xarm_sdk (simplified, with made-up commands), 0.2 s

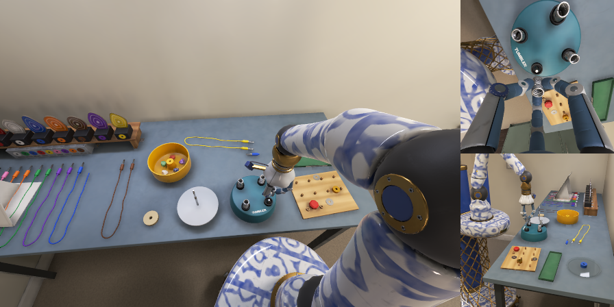R 346 138 161, 0 1 -100, 91 -41 0, 16, tips 0 -15 146, 14 8 146, -15 8 146. Base. Head 19 52. Camera 11 175 753, 58 20 -79, 32 -95 0
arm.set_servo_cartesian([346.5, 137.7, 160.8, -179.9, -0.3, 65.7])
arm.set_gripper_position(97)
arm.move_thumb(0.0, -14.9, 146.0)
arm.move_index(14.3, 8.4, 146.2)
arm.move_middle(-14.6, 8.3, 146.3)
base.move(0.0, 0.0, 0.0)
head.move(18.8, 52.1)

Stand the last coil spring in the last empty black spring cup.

arm.set_servo_cartesian([346.2, 138.7, 145.6, -179.9, -0.3, 65.7])
arm.set_gripper_position(8)
arm.move_thumb(0.0, -8.2, 143.1)
arm.move_index(5.4, 3.8, 142.0)
arm.move_middle(-5.4, 3.0, 142.1)
base.move(0.0, 0.1, 0.0)
